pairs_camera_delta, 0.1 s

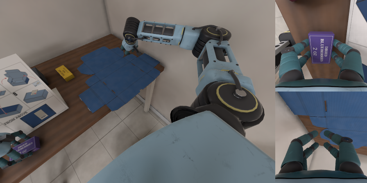R -55 -268 659, -14 -2 99, -79 61 -10, 13, tips 19 -15 131, 19 14 131, -19 14 131, -19 -14 131. L -469 237 423, 0 56 83, -56 -68 46, 49, tips 19 33 130, 19 -33 131, -19 -33 131, -19 33 131. Base. Head -39 55. Camera 1293, 0 -57 -82

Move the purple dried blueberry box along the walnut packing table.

R: position x=+0 y=+0 z=+0 rotation rx=-0.1 ry=+0.1 rz=+0.0 grip=+1 thumb thumb_x=+0 thumb_y=+0 thumb_z=+0 index index_x=+0 index_y=+0 index_z=+0 middle middle_x=+0 middle_y=+0 middle_z=+0 ring ring_x=+0 ring_y=+0 ring_z=+0 | L: position x=-7 y=+11 z=+5 rotation rx=-0.3 ry=-0.2 rz=+0.1 grip=+2 thumb thumb_x=+0 thumb_y=+2 thumb_z=+0 index index_x=+0 index_y=-2 index_z=+0 middle middle_x=+0 middle_y=-2 middle_z=+0 ring ring_x=+0 ring_y=+2 ring_z=+0 | base forward=+0 left=+0 turn_left=+0.0
